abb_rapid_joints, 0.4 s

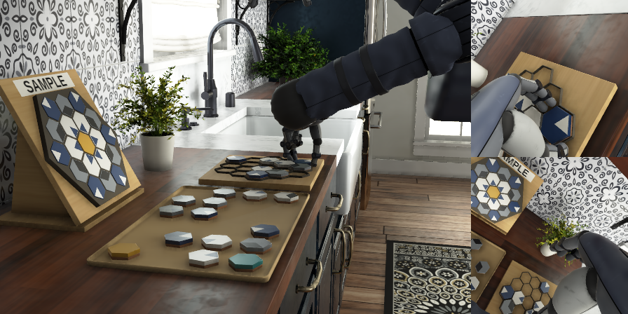R joints 127 14 -84 101 91 -96 87, 440 35 1329, 0 0 -100, 100 0 0, 96, tips 15 -12 123, 21 106 124, 4 106 125, -13 107 122, -28 104 102. L joints 64 0 -91 100 29 -82 74, 419 -167 949, 0 0 -100, -89 46 0, 52, tips 14 -12 124, 24 -79 125, 7 -80 126, -10 -42 57, -22 -41 52. Torso joints 778. Camera 148 1341 1283, 28 -94 -21, -96 -28 0
T_ROB_R: MoveAbsJ [127.0,14.3,-83.6,101.5,91.3,-96.3,87.3], vmax, fine, tool0;
T_ROB_R: g_MoveTo 96.0;
T_ROB_R: Set_thumb [14.9,-12.0,123.1];
T_ROB_R: Set_index [21.1,105.6,124.2];
T_ROB_R: Set_middle [3.9,106.3,125.3];
T_ROB_R: Set_ring [-12.5,106.7,121.6];
T_ROB_R: Set_little [-28.1,104.4,102.2];
T_ROB_L: MoveAbsJ [64.3,-0.3,-91.2,99.9,29.1,-82.1,73.8], vmax, fine, tool0;
T_ROB_L: g_MoveTo 52.3;
T_ROB_L: Set_thumb [14.3,-12.4,124.2];
T_ROB_L: Set_index [23.9,-79.4,125.3];
T_ROB_L: Set_middle [6.9,-80.0,125.6];
T_ROB_L: Set_ring [-9.8,-41.8,57.0];
T_ROB_L: Set_little [-21.9,-41.1,51.7];
Set_torso [778.0];

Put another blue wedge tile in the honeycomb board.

T_ROB_R: MoveAbsJ [127.0,14.2,-83.6,101.4,91.3,-96.3,87.3], vmax, fine, tool0;
T_ROB_L: MoveAbsJ [66.2,2.4,-88.5,104.8,31.6,-85.1,73.1], vmax, fine, tool0;
T_ROB_L: g_MoveTo 54.9;
T_ROB_L: Set_thumb [15.4,-11.8,124.1];
T_ROB_L: Set_index [23.9,-81.4,125.2];
T_ROB_L: Set_middle [6.9,-82.0,125.6];
T_ROB_L: Set_ring [-9.8,-39.8,64.8];
T_ROB_L: Set_little [-22.0,-40.5,57.3];
